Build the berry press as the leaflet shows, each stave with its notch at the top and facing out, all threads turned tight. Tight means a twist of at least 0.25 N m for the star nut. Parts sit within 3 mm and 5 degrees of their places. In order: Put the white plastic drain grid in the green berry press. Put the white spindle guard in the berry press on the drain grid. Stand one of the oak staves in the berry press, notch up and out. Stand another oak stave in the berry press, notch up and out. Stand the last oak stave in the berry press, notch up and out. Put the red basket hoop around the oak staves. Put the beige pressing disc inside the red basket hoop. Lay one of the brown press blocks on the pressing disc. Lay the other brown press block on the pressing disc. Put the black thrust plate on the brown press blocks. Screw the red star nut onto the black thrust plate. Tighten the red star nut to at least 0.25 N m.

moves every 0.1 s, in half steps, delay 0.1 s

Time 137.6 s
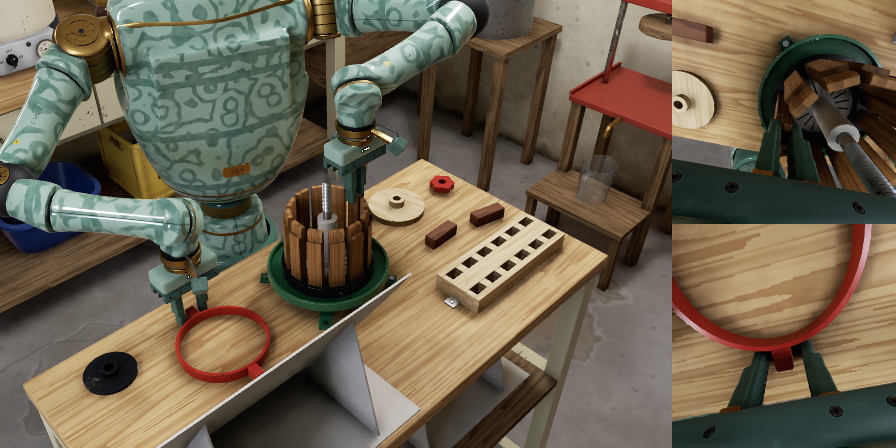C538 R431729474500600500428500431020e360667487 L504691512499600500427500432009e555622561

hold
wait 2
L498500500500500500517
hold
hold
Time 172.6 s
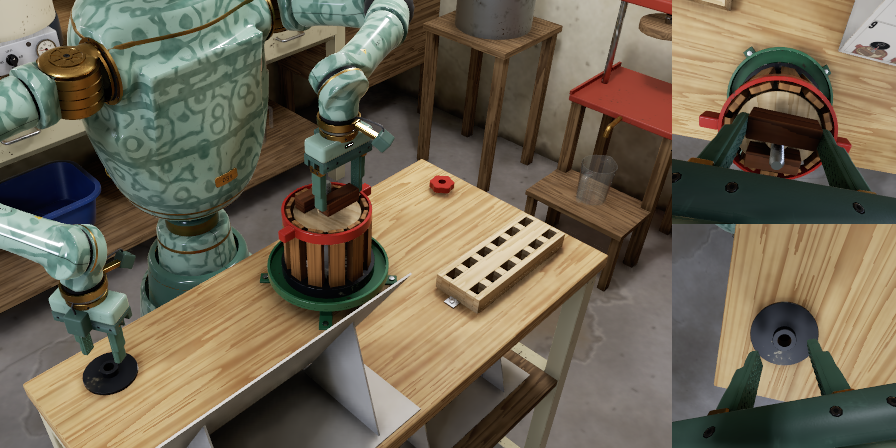C538 R402717442500600500596500470050e336639460 L497679494499600500426499432073e521620562

hold
hold
L500506500
L502512500
L500518500
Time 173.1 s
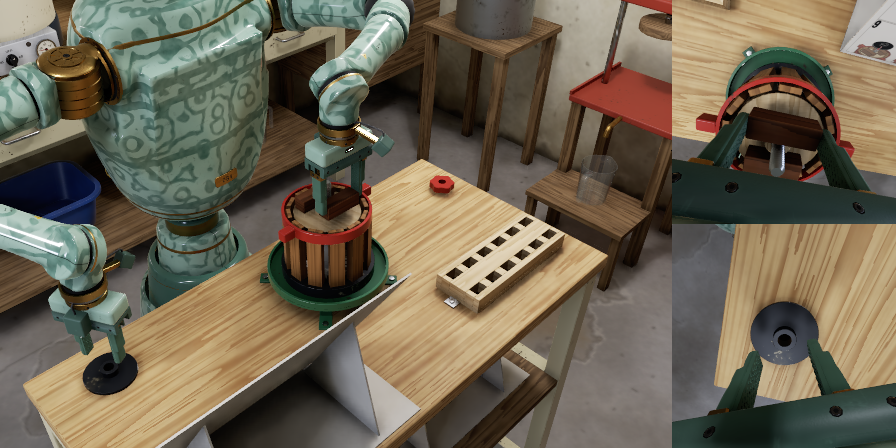C538 R402717441500600500596500470050e336639460 L497680494499600500426499432073e521621562

L500518500500498500500
L500518500
L500514500
L499508502
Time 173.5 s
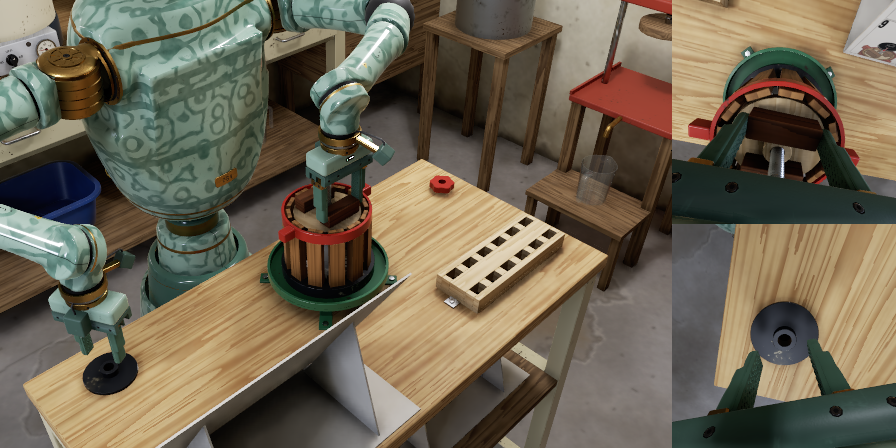C538 R402717441500600500596500470050e336639460 L497684493499600500427500432073e521624562

L499504502
hold
hold
L500500500
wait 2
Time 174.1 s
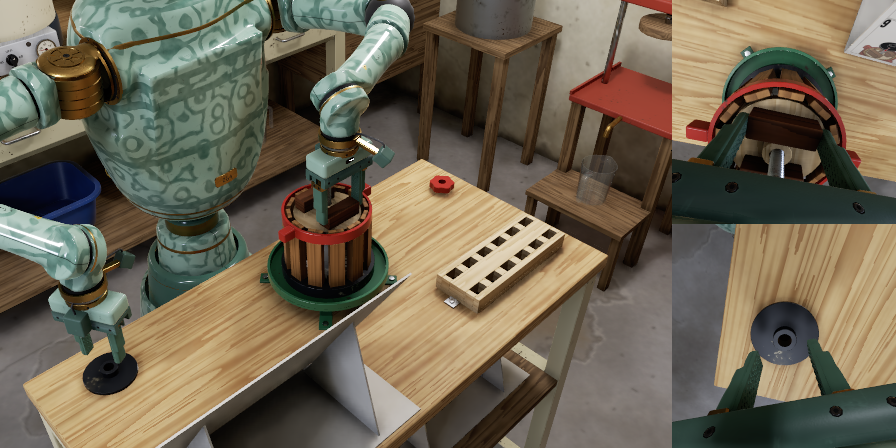C538 R402718442500600500596500470050e336639460 L497685493499600500427500432073e522624562

hold
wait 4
R502518501500498500500 L500500500500500500511
R502538501
R502548501
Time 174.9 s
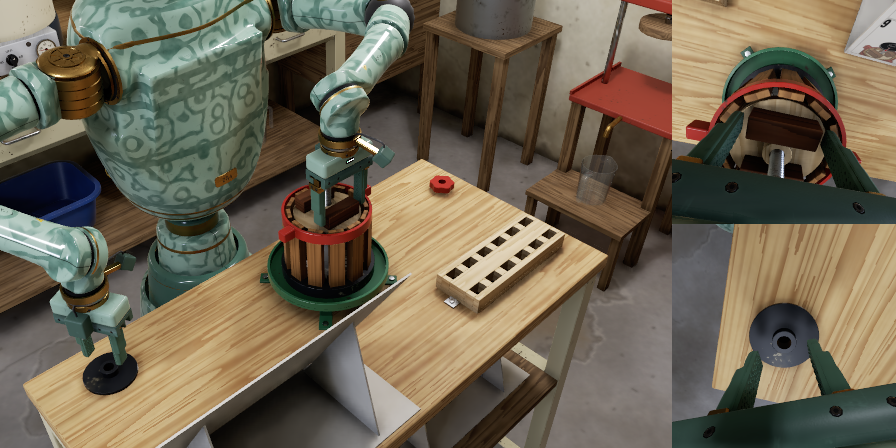C538 R402720442500600500596500471050e336639460 L497685493499600500427500432084e521624561

R500544502 L500496502
R500526502 L499480502
R498510500500500500460 L501464504500498500500
R500500500500500500460 L511452510500494500500
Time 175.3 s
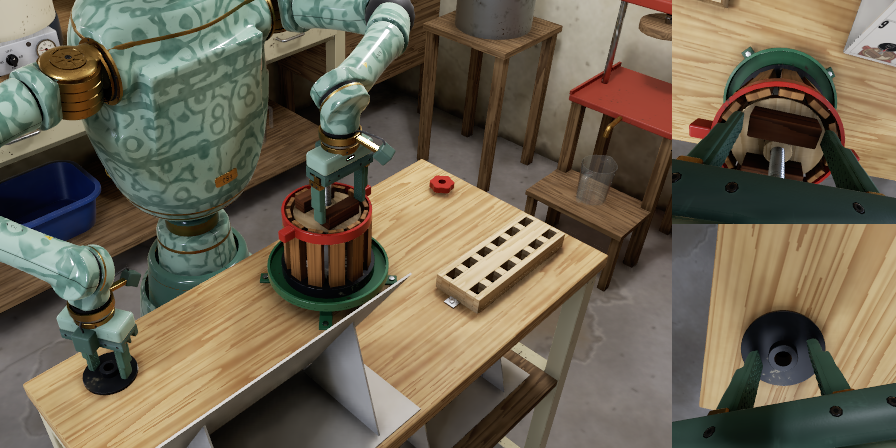C538 R402728442500600500596500471050e339641458 L497682493499600500427500432084e521623562

R500498502500500500460 L526450520500488500500
R500498502500500500490 L555472540500482500500
R500498502500500500490 L583500558500478500500
R500498502500500500490 L598522568500478500500
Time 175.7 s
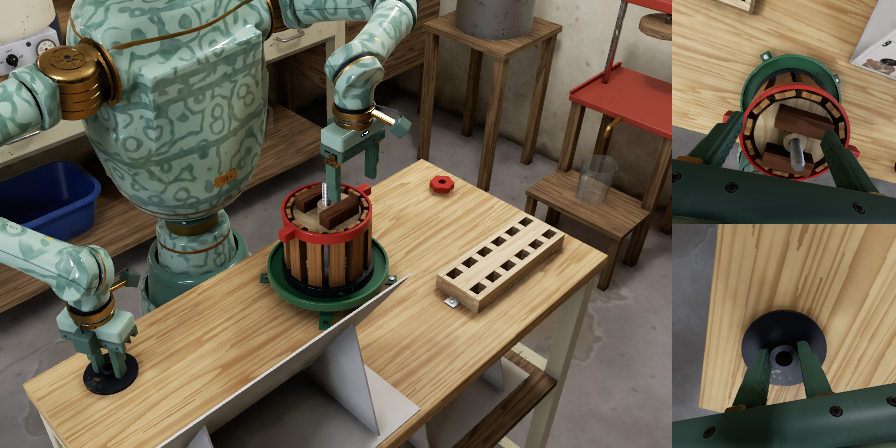C538 R402728442500600500596500471030e339641458 L505675499500600500434500425084e524617567

L599534572500478500483
L595542575502480500500
L590546578502480500500
L583546584502480500500
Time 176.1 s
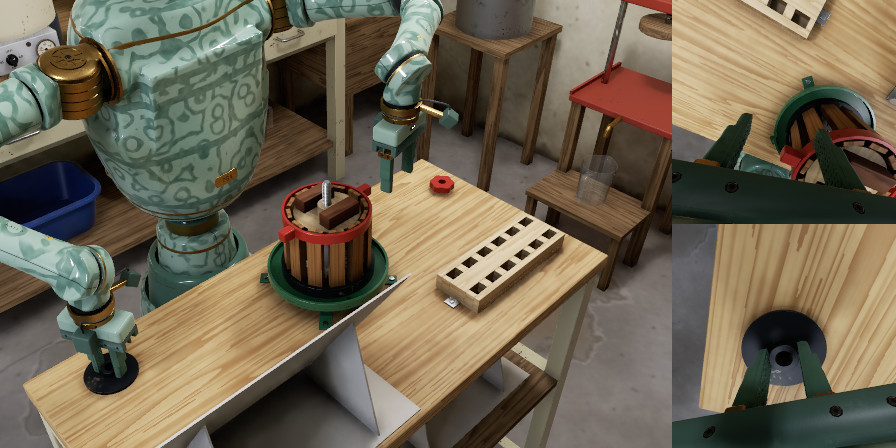C538 R402728442500600500596500471030e339641458 L526683514499600500446500416067e535621584

L576546590500480500500
L570546596500480500500
L561546602500480500500
L552544609502480500500
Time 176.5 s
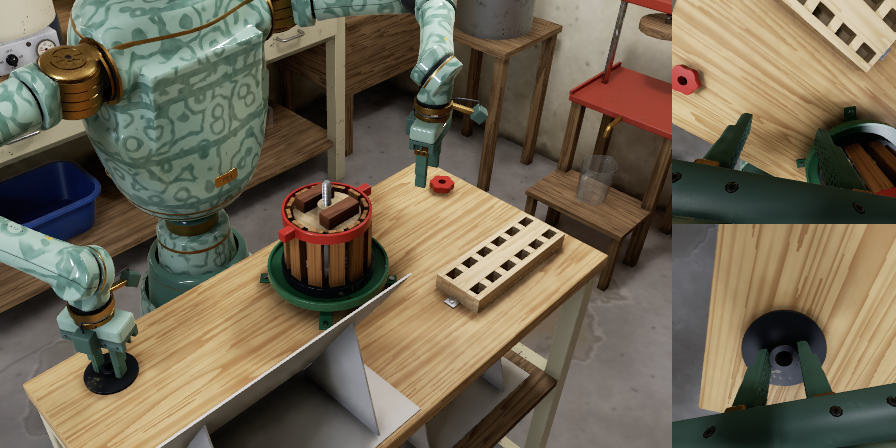C538 R402728442500600500596500471030e339641458 L541693534499600500460499409067e541627603

L545544612502480500500
L539546614502480500500
L535546613500480500500
L531546606500482500500
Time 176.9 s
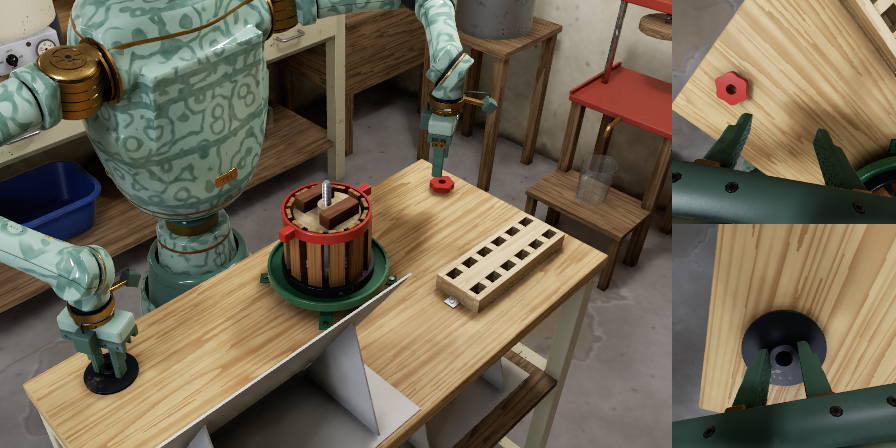C538 R402728442500600500596500471030e339641458 L550702557499600500473500404067e541633625

L526546596500482500500
L519544567502486500500
L510542539502490500500
L504540516
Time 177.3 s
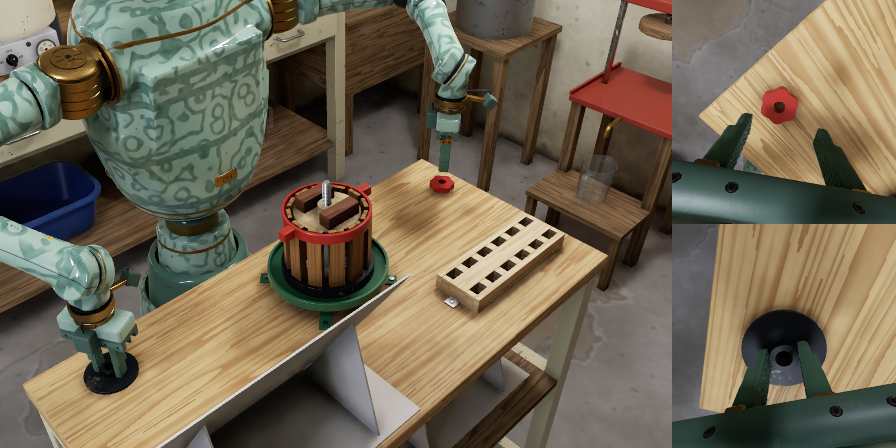C538 R402728442500600500596500471030e339641458 L555712574499600500484500401067e537637641

L501538506500496500500
L500524500
hold
hold
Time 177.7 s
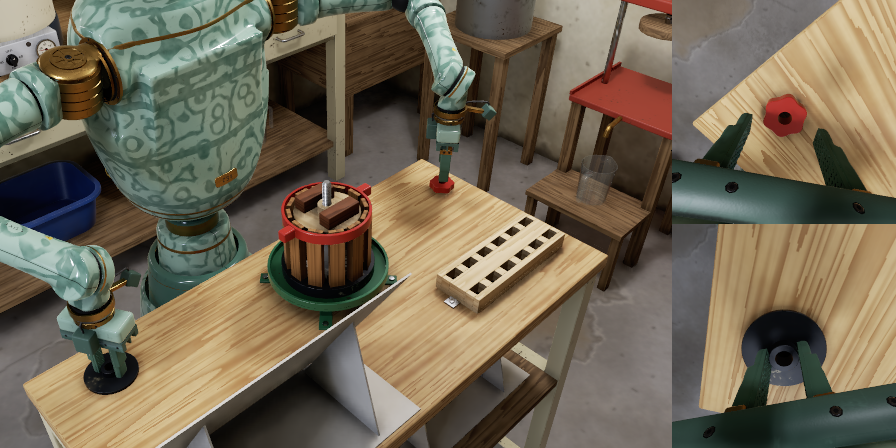C538 R402728442500600500596500471030e339641458 L555718575499600500487500401067e536640641

hold
hold
hold
R498498500
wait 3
R499480502
R500462502
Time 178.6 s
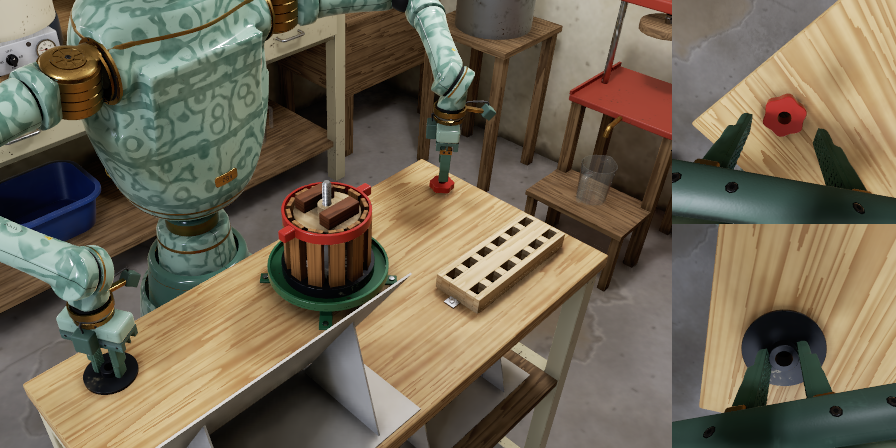C538 R402728442500600500596500471030e339641458 L555718575499600500487500401067e536640641

R510452506
R524450515
R549442531
R573434545
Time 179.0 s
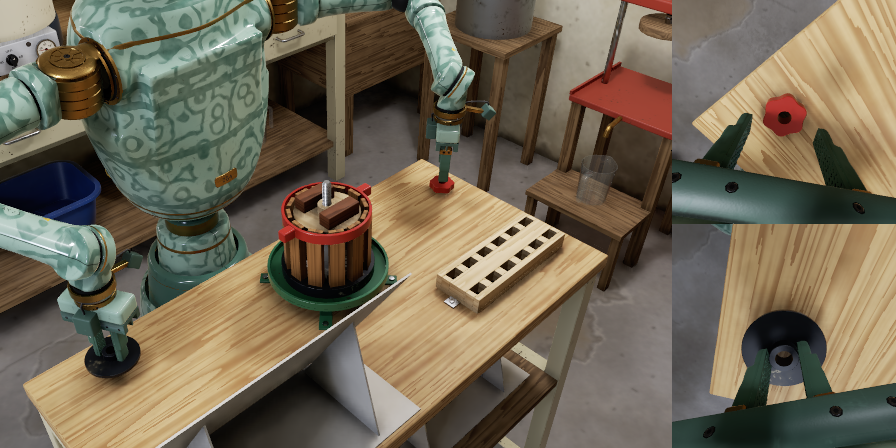C538 R405718444500600500596500471030e338640459 L555718575499600500487500401067e536640641

R587428552
R593428557
R593430559500500498500e585488460
R593430559
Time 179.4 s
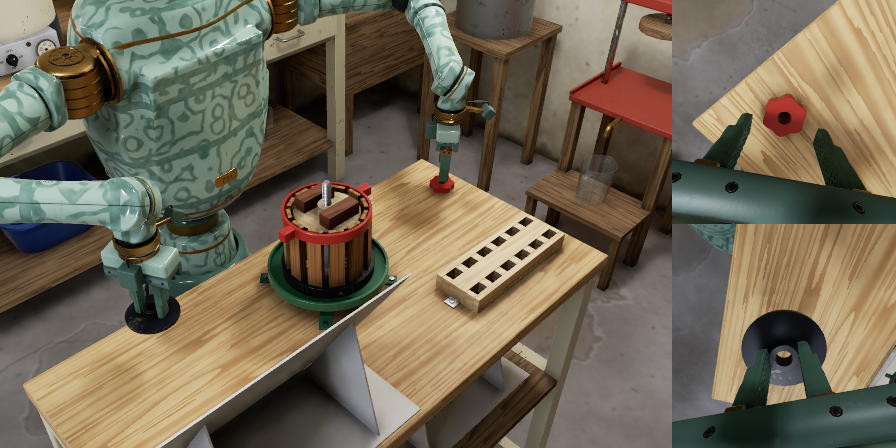C538 R423703455499600500596501471030e350640452 L555718575499600500487500401067e536640641

R593430559
R595432558
R595434558
R595432558
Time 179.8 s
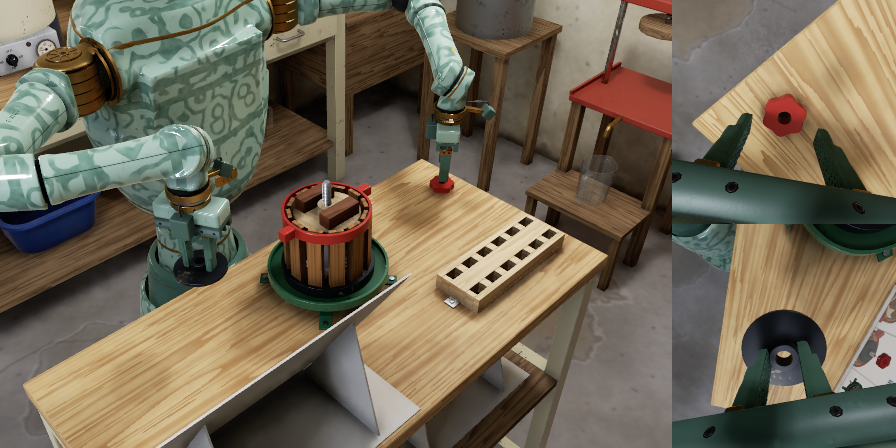C538 R443689468499600499596500471030e371636446 L555718575499600500487500401067e536640641

R594432561
R594434561
R596436560
R596436560
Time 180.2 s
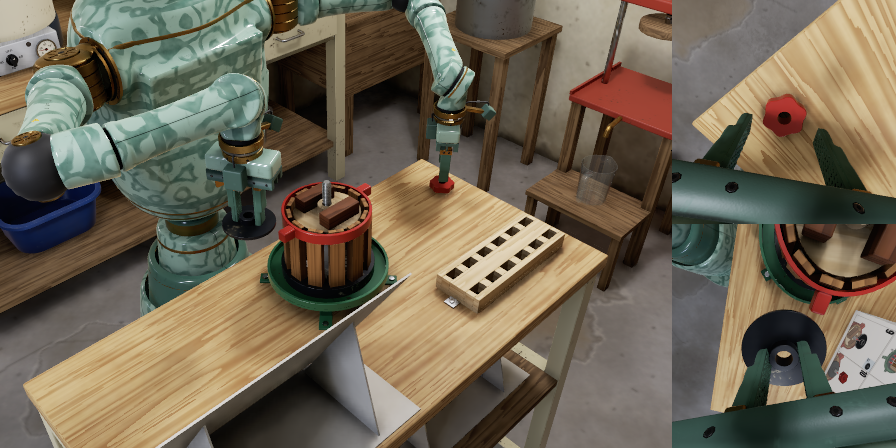C538 R463675481499600499596501471030e397629446 L555718575499600500487500401067e536640641

R596436560501500498500
R593440559
R588450554
R576464549
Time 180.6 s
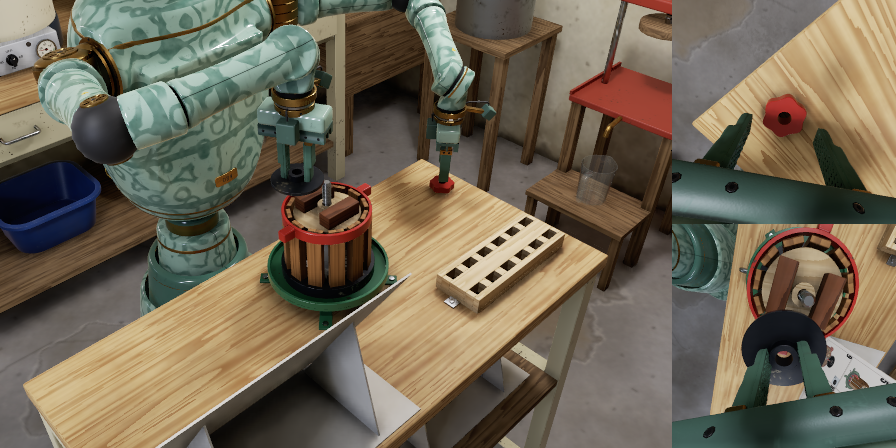C538 R482663493499600500596501471030e419620455 L555718575499600500487500401067e536640641

R551490532
R527516516500500498500
R509534502
R502538500
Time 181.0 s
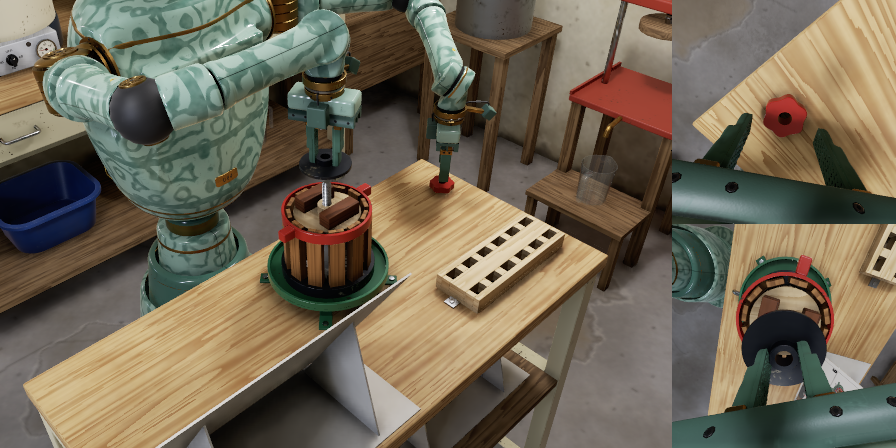C538 R492663500500600500596500471030e430618464 L555718575499600500487500401067e536640641

R500524500
R498508500
hold
hold
hold
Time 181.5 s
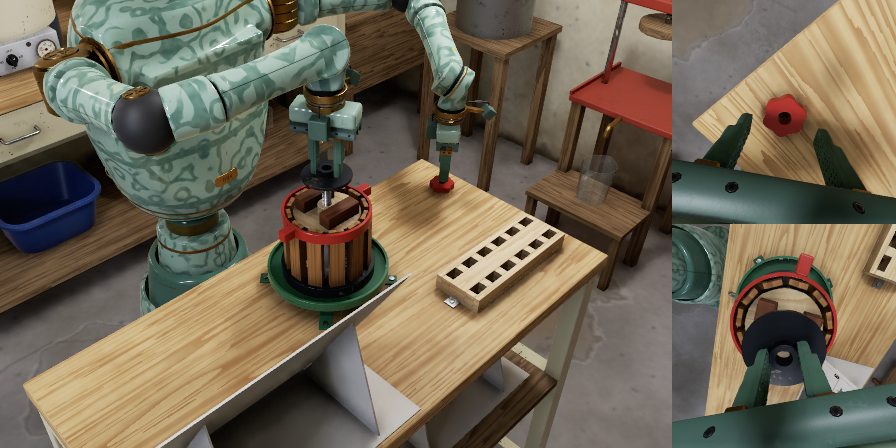C538 R492667499500600500596500471030e431621463 L555718575499600500487500401067e536640641

R498504500
R498514499
R498520499
R500520500
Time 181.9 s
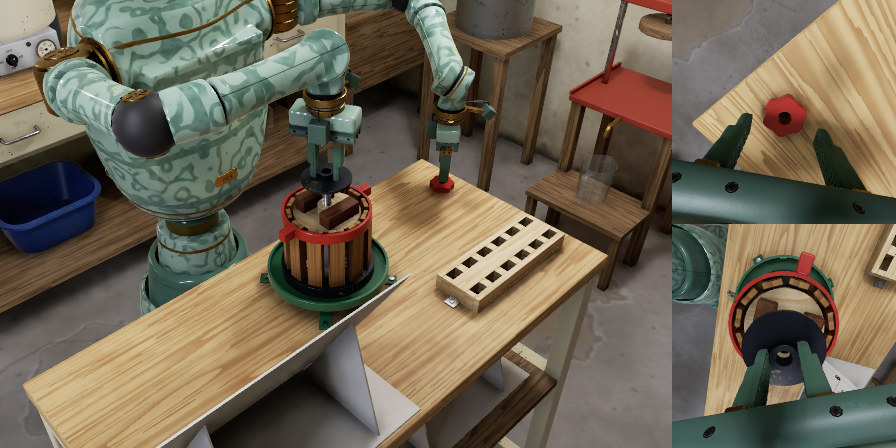C538 R492670499500600500596500471030e430622463 L555718575499600500487500401067e536640641

R500520500
R498520500
R498520500
R498520500
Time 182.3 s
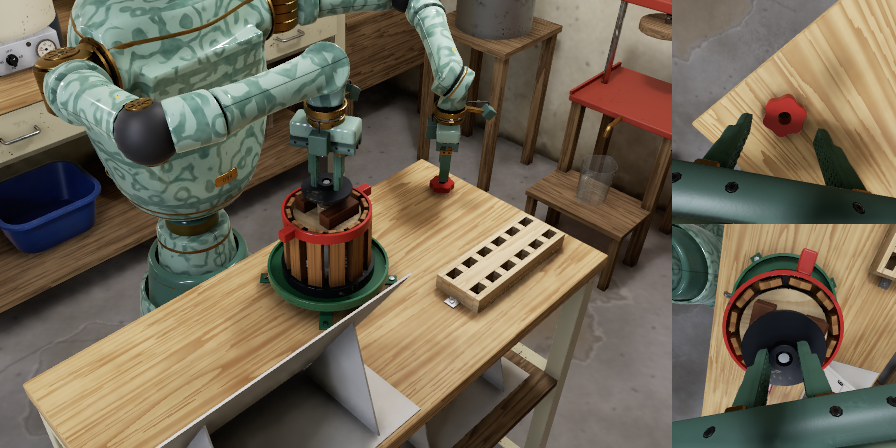C538 R492674499500600500596500471030e431625462 L555718575499600500487500401067e536640641

R499518502
R499518502
R498510500
hold
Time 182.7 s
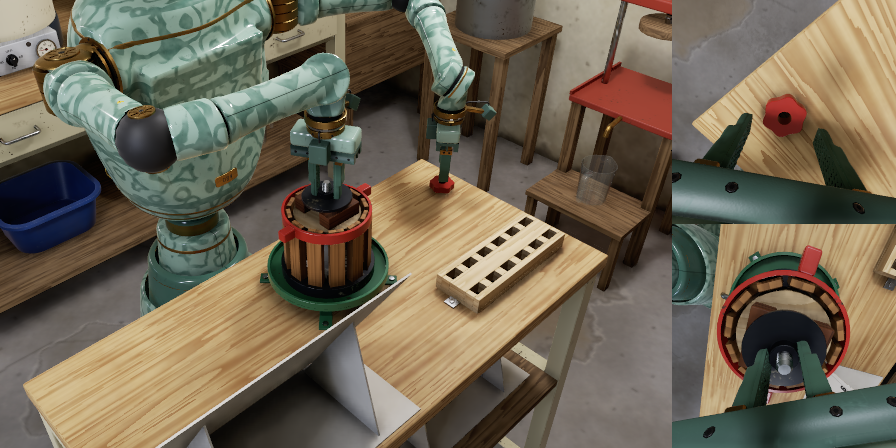C538 R492679499500600500596500471030e431628462 L555718575499600500487500401067e536640641

hold
hold
L500510500
L500524500
L498536500
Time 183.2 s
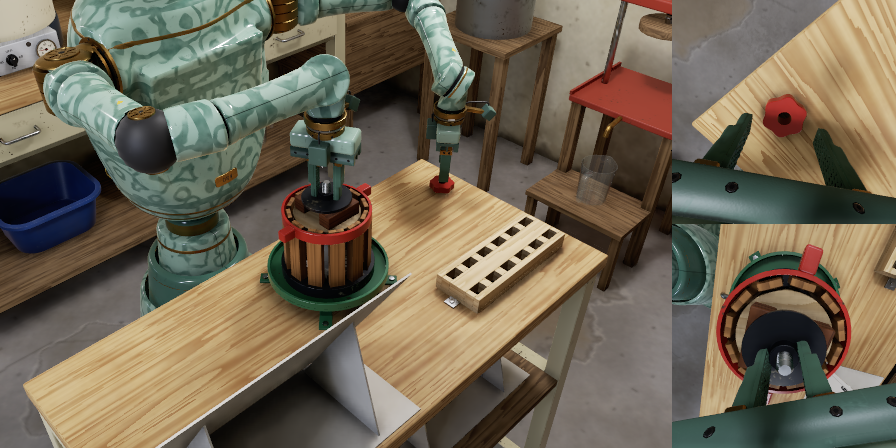C538 R492679499500600500596500471030e431628462 L555719575499600500487500401067e537640641

L498542500
L498538500
L500528500
hold
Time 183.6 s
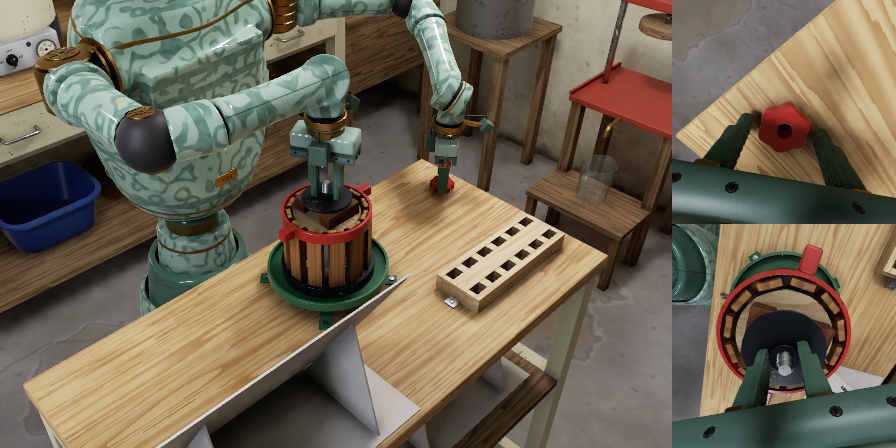C538 R492679499500600500596500471030e431628462 L555727575499600500487500401067e537643639

L499504502
hold
L498498500500500500460
L500498500500500500460
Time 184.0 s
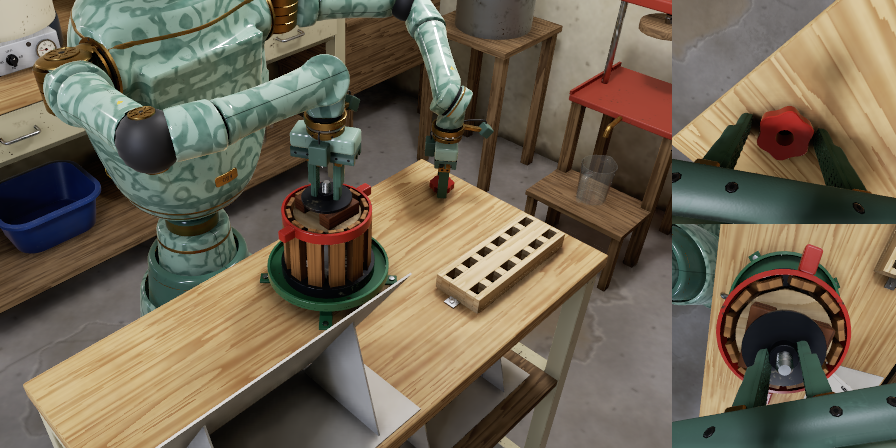C538 R492679499500600500596500471030e431628462 L555729575499600500487500401067e537644639

L500498500500500500460
L500498500500500500490
L498498500500500498490
L498498500500500498490
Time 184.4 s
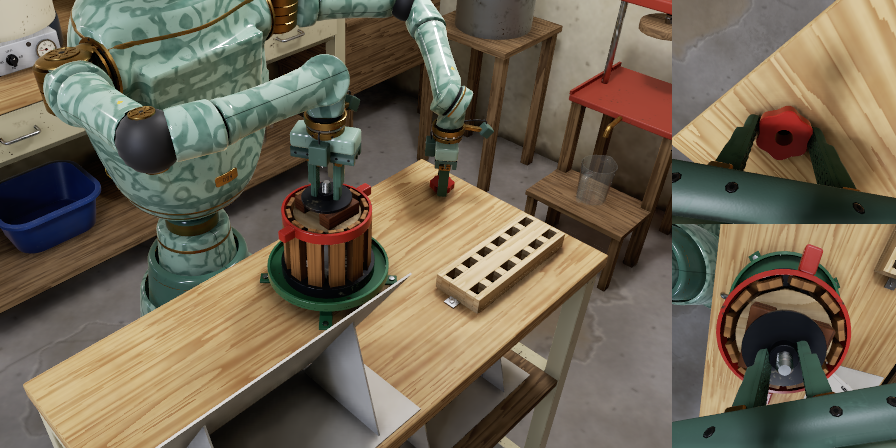C538 R492679499500600500596500471030e431628462 L555729575499600500487500401053e537644638

L498498500500500500500
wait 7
L498498500
hold
hold
R500500500500500500515 L498478500
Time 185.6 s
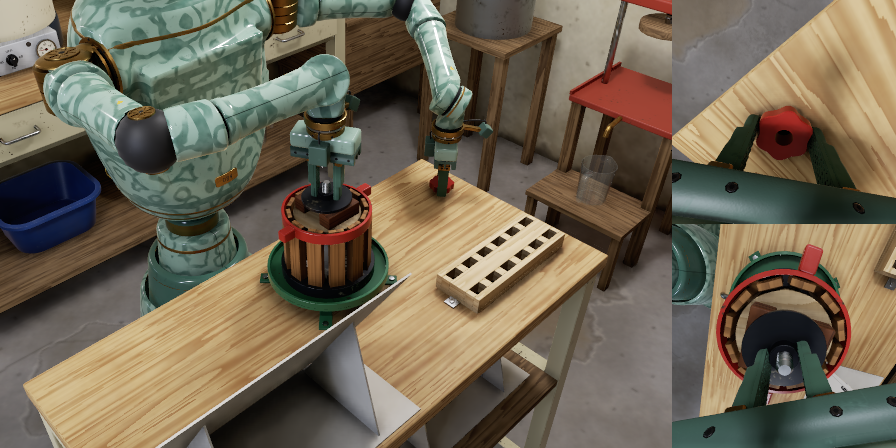C538 R492679499500600500596500471030e431628462 L555729575499600500487500401053e537644639

L496458499
L483446492
R499496502 L466442482
R498478500e500496500 L440434468
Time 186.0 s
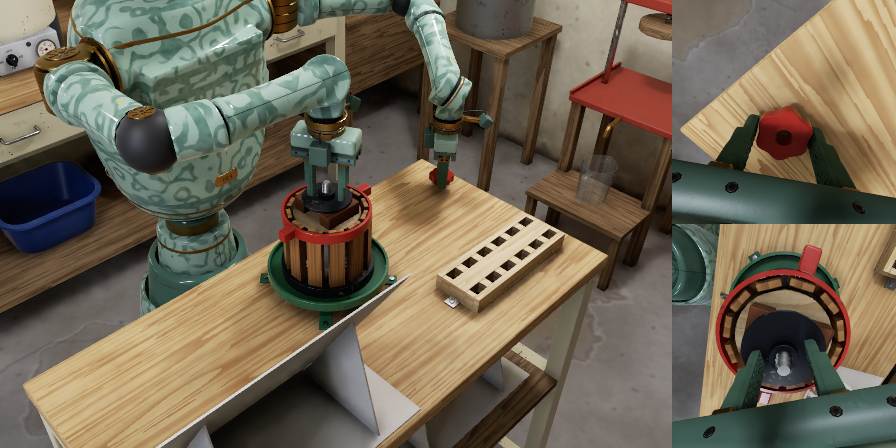C538 R492679499500600500596500471045e431628462 L554722574500600500487499401053e537641640

R498458500500502500500 L418428455
R498448499500510500500 L404428448e513466460
R495448497500520500500 L401430444
R479462483500538500500 L402432440
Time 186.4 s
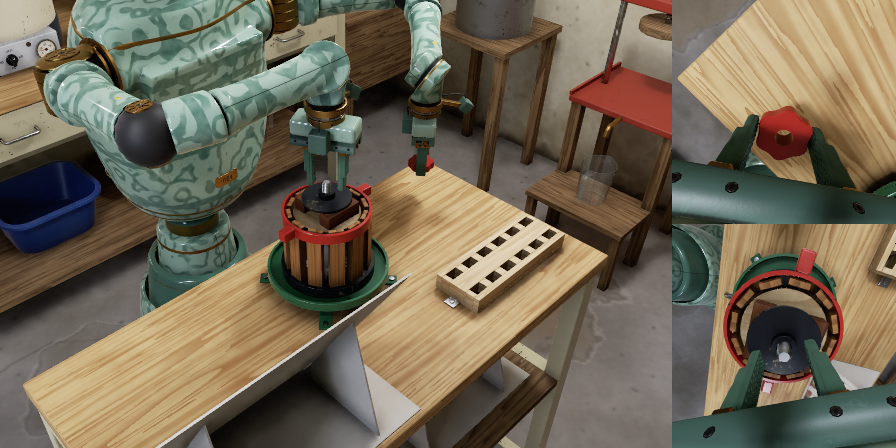C538 R492672499500600500595500468045e431625462 L539708566500600500487500401053e538636637

R463480466500556500500 L405432433
R443490446500574500500 L411432425
R430496433500586500535 L416432420
R421500425500592500500 L422432412
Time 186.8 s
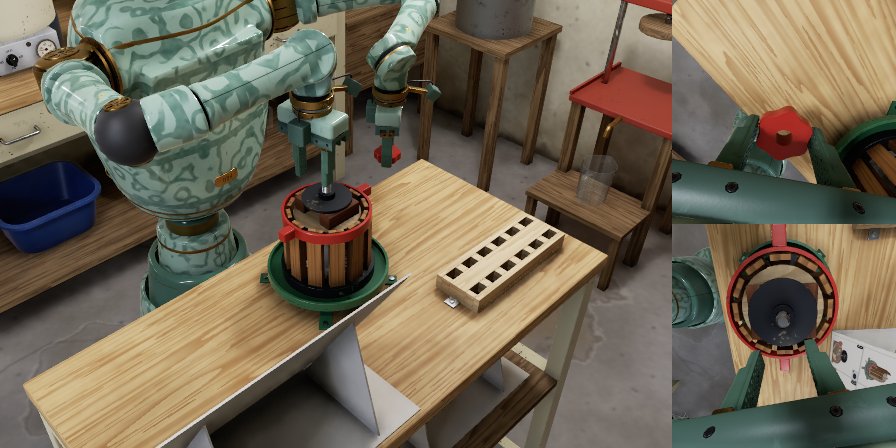C538 R485667492500600500576500435045e423624457 L520694552500600500487500401053e541627621

R419504424500594500500e407528458 L431432406
R419506424500594500500e404530464 L440436402
R419508424500594502500e409526474 L445438398
R422508427500588502500e411520481 L448438393498502500500
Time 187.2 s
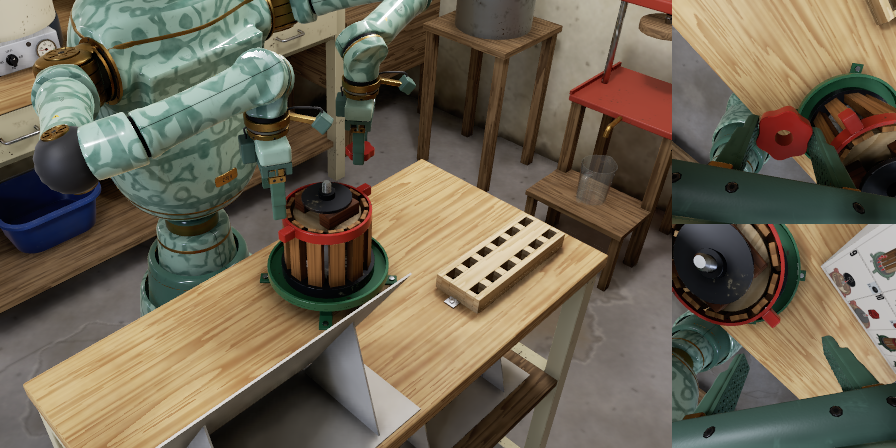C538 R469667476501600500519500402080e404629448 L506681533500600501487501401053e538616597

R428506434499580502500e418518488 L452438392
R444504448499560502500 L455444396
R465504466498540500500 L459454403
R483502484500520500500 L469472425
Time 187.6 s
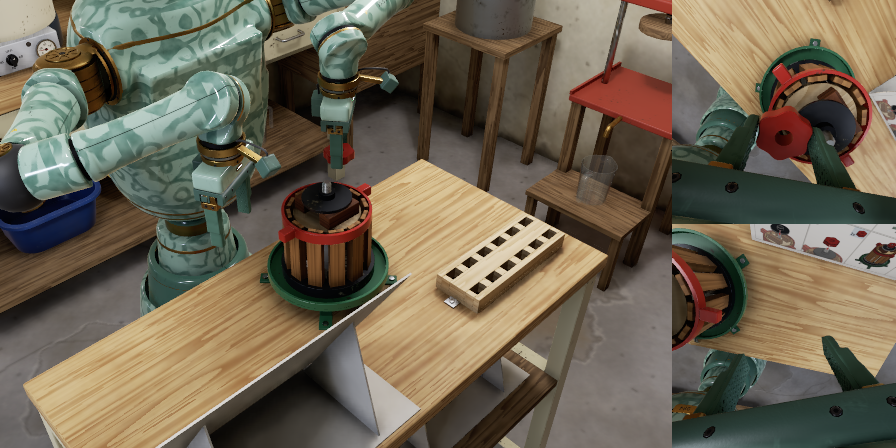C538 R455669462500600500463501407080e387633445 L496668511500600501486501401053e527608576

L480492453
L493514479
L500528494
L502524500
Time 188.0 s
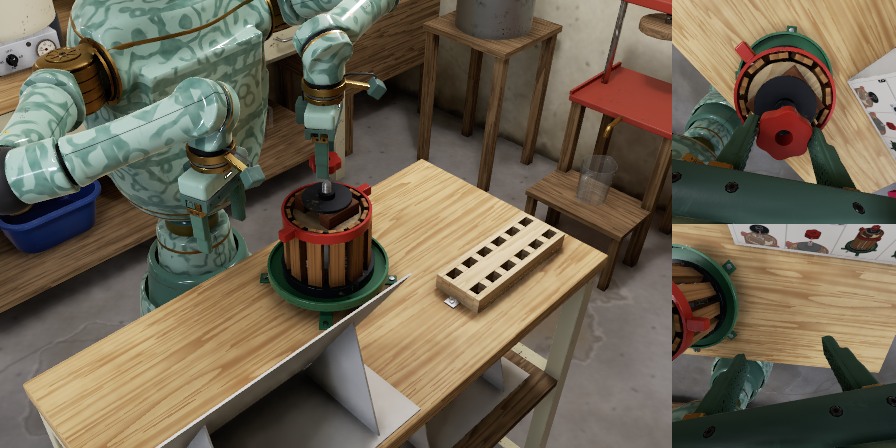C538 R453669460500600501455501411080e384633445 L491666500500600501486501401053e519607566

hold
hold
L499498502
hold
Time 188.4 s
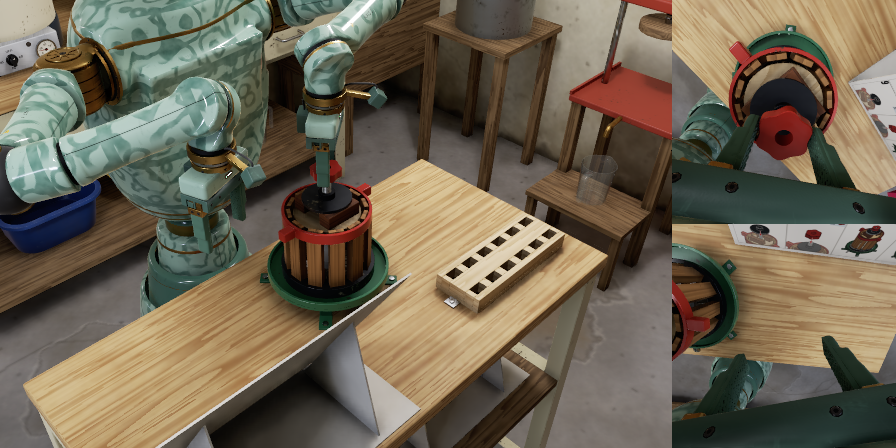C538 R453669460500600501455501411080e384633445 L492669499500600500486500401053e520609566

L500506500
L500514500
L499520502
L499518502500504500500
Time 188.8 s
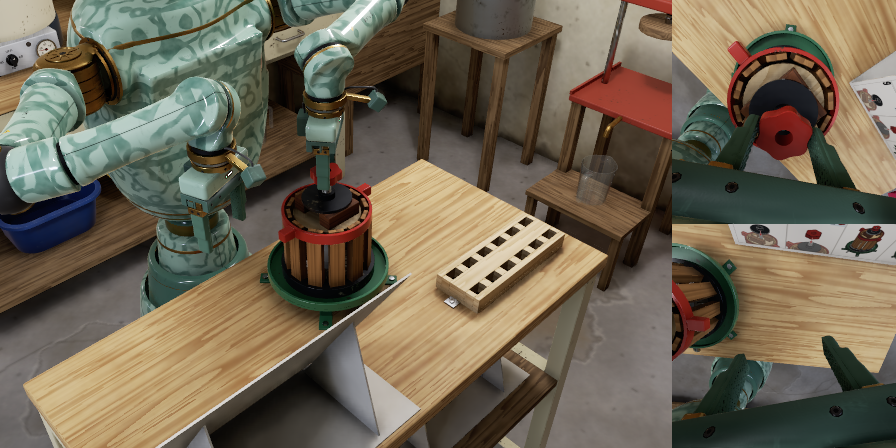C538 R453669460500600501455501411080e385633445 L492672499500600500486500401053e520610566

L500510502500524500500
L500502500500550500500
L500498500500582500490
L498500500500606500490
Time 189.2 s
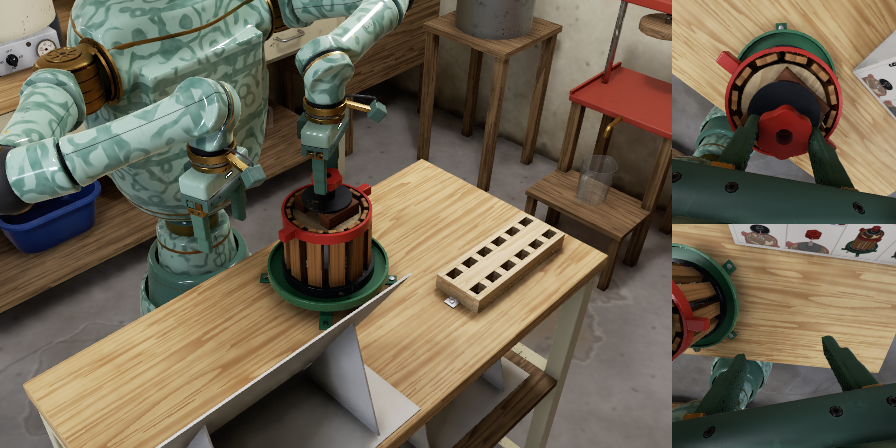C538 R453669460500600501455501411080e385633445 L492674499500600501462500408051e522613565

L498498500500618500490e511552495
L498498500500622500500
L498498500500622500500
L498498500500620502500
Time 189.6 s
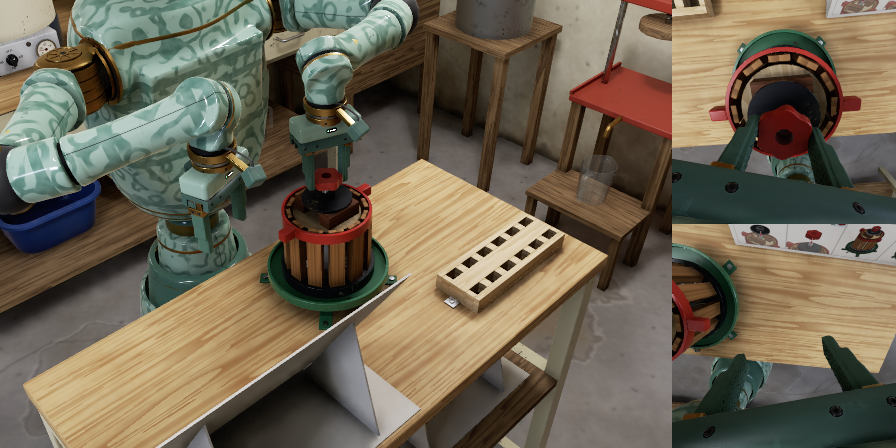C538 R453669460500600501455501411080e385633445 L492674499500600501405500468051e524623564

L498498500500620502500e500550492
L498498500500622500500
L498498500500622500500
R499498502 L498498500500620500500e491548490
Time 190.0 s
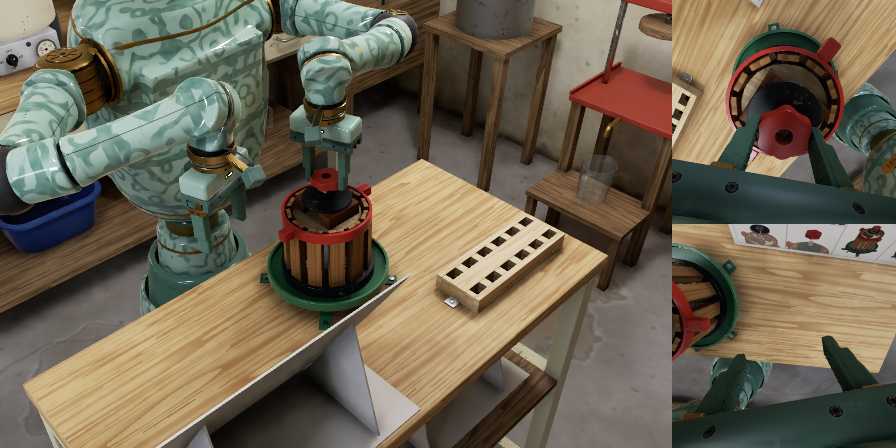C538 R453669460500600501455501411080e385633445 L492674499500600501415500553051e524633563

L498498500500620500500e492538492
L498498500500622500500e495520497
L498498500500622500500e497504497
L498498500500620500500e500498500
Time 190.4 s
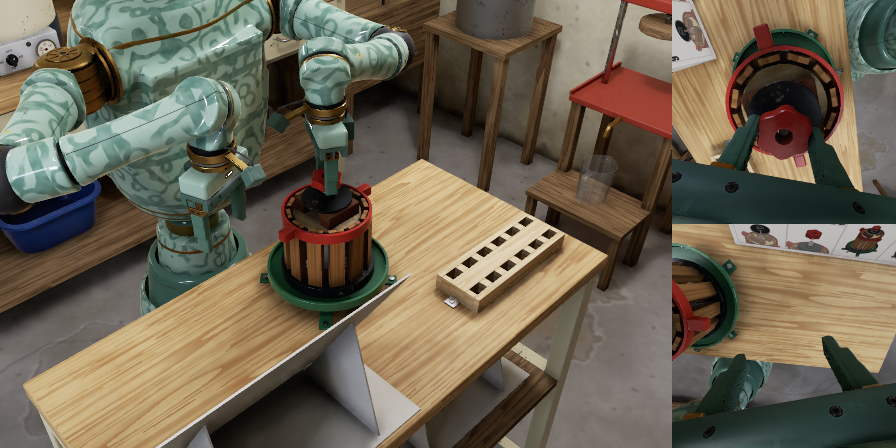C538 R453669460500600501455501411080e384633445 L492674499500600500487500599051e522640561

L499498502500620500500e502498501
L499498502500622500500e502498501
L499498502500622500500e500500500
L499498502500620500500e500498500
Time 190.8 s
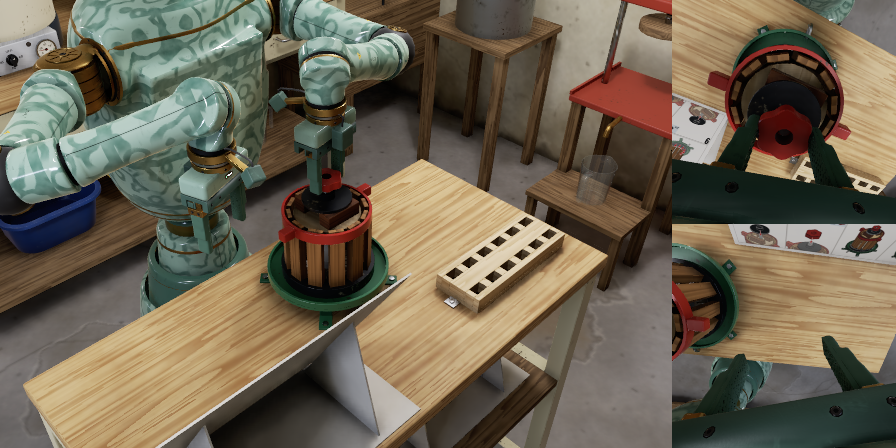C538 R453669460500600501455501411080e385633445 L492674499500600500568500573051e523640561

L499498502500620500500e500500500
L499498502500622500500e500498500
L499498502500622500500e500500500
L499498502500616500500e500498500
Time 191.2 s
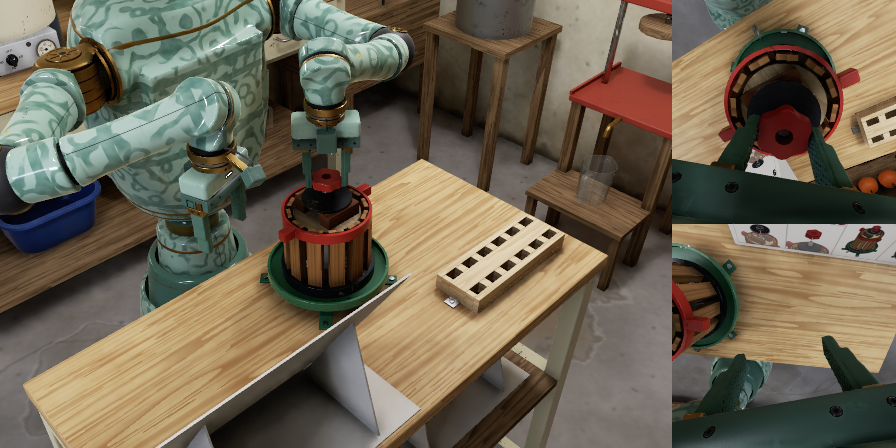C538 R453669460500600501455501411080e384633445 L492674499500600500600500494051e523640561

L499498502500596500500
L499498502500572500500e500496500
L499498502500540500500
hold
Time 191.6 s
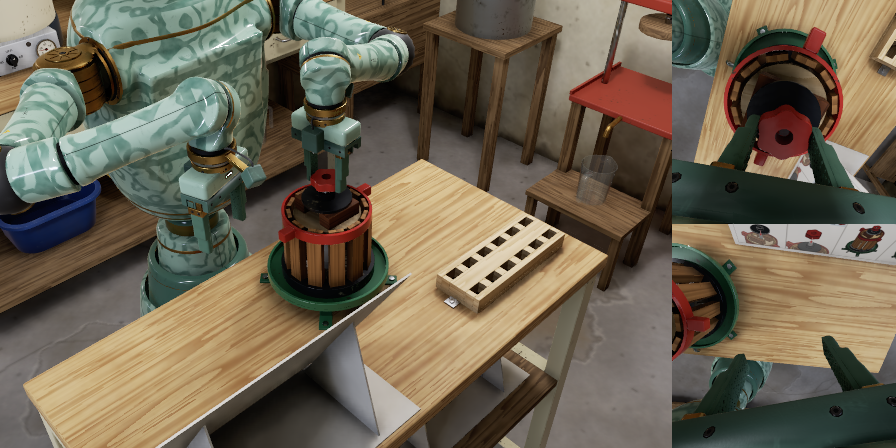C538 R453669460500600501455501411080e384633445 L492674499499600500577500437051e522641561

hold
hold
L499498502500474500515
L499498502500446500500
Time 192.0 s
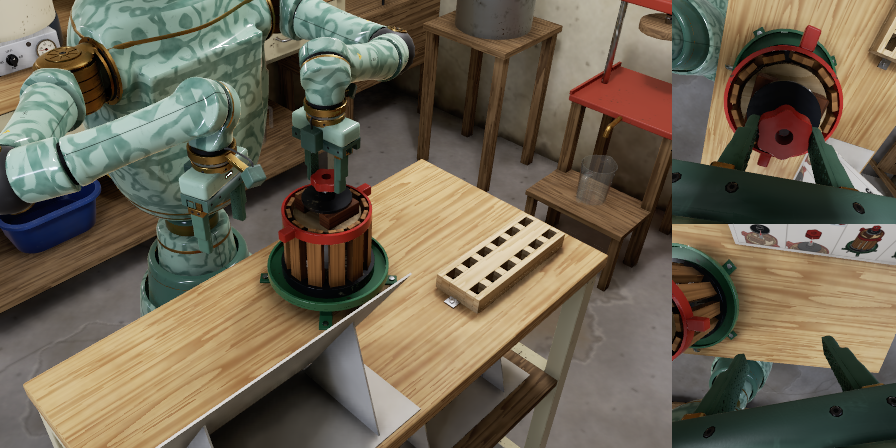C538 R453669460500600501455501411080e384633445 L492674499499600500577500436051e523640561

L499498502500416500500
L500498502500394500500
L502498500500382500500
L500498500500380500500
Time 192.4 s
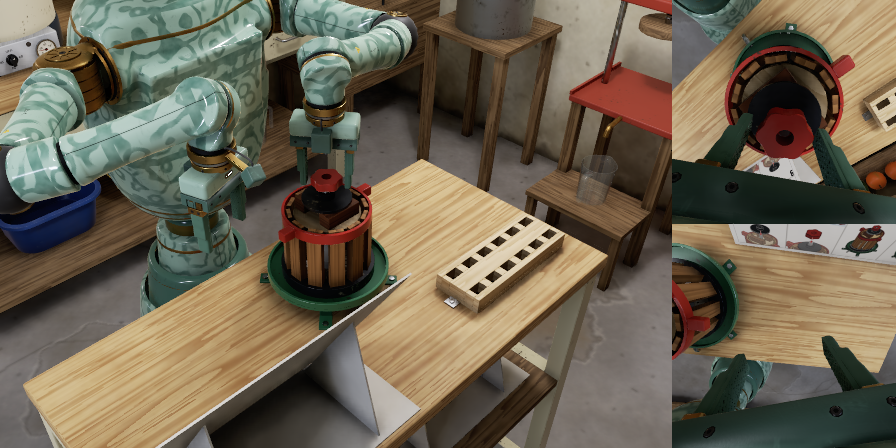C538 R453669460500600501455501411080e384633445 L492674499500600500600500496066e524634563

L500498500500380500500
L500498502500380500500
L500498502500380500500
L499498502500380500500
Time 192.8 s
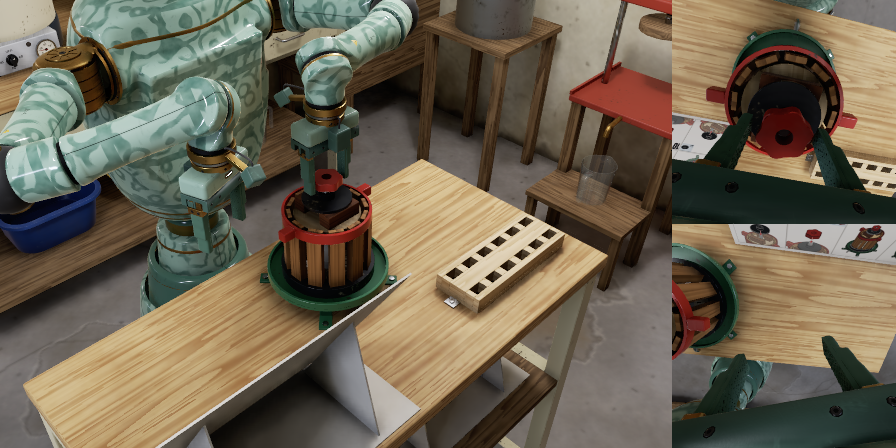C538 R453669460500600501455501411080e384633445 L492674499500600500567500574066e524623564

L498500500500380500500
L498500500500380500500
L500498502500380500500
L499498502500380500500
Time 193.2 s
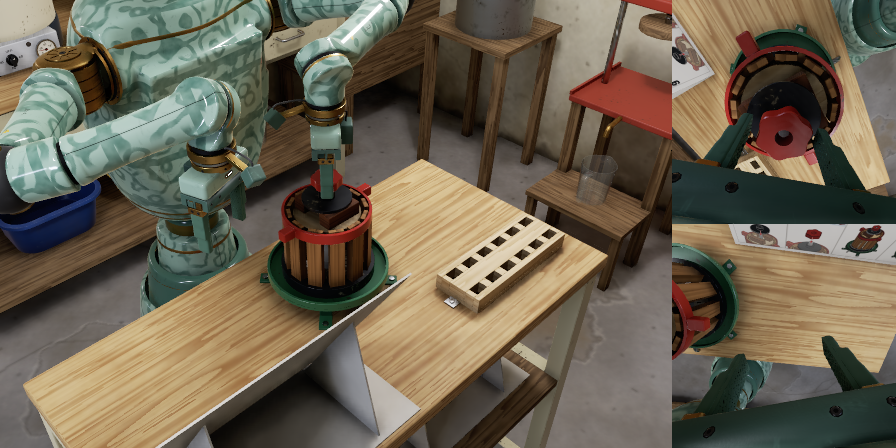C538 R453669460500600501455501411080e384633445 L492674499500600501486499599066e521614565

L498498500500382500500
L498498500500382500500
L500498502500380500500e471452501
L500498502500380500500e476460504
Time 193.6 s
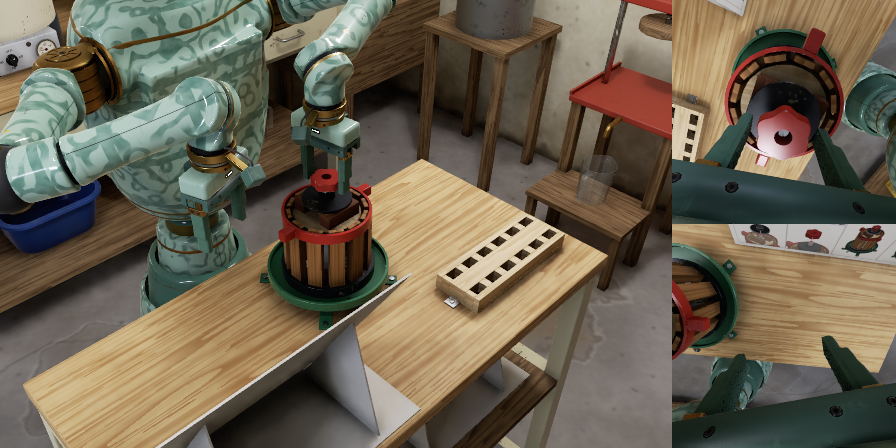C538 R453669460500600501455501411080e384633445 L492674500500600501415499553066e517605565

L500498500500380500500e486478503
L500498500498380500500e494490501
L500500502500380500500e500500500
L500498502500384500500e500500500
